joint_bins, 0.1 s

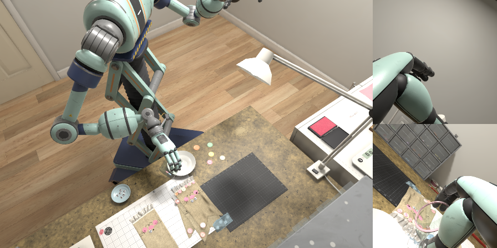R joints -37 38 -8 133 141 79 -103, 308 -420 106, 18 -41 -89, 71 -57 41, 63, tips 16 10 125, 21 87 125, 4 89 125, -13 86 122. L joints 31 30 -20 126 59 -30 70, 510 44 556, 6 -100 5, -92 -8 -39, 96, tips 15 12 123, 21 -106 124, 4 -106 125, -13 -107 122. Torso joints 487. Camera 556 -892 1044, -20 58 -79, 97 21 -9

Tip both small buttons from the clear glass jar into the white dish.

127 129 127 129 127 129 126 129 128 128 128 128 128 128 128 128 128 128 128 128 128 128 128 128 128 128 128 255 128 128 128 128 128 128 128 128 128 128 128 128 128
